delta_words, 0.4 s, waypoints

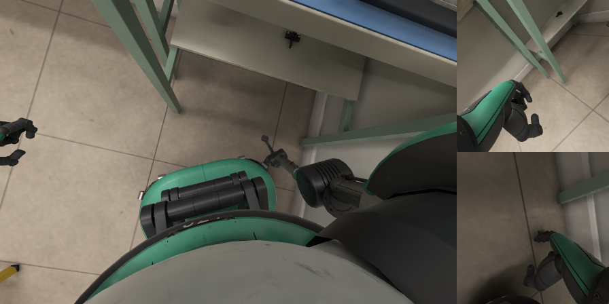R 325 905 -35, -27 88 -38, 86 41 32, 85, tips 18 28 107, 22 112 122, 4 144 111, -9 40 66, -21 39 60. L -402 463 27, 0 100 0, -45 1 -89, 16, tips 17 -25 106, 17 -69 108, 7 -44 74, -10 -40 66, -21 -39 59. Base. Head -15 59. Camera 943, 13 99 2, 99 -13 0

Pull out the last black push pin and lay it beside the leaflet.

R right 2 away 2 close 1t499500500i500502499m500500500r500500500l500500500 L close 1t500500500i500500500m500500499r500500500l500500500
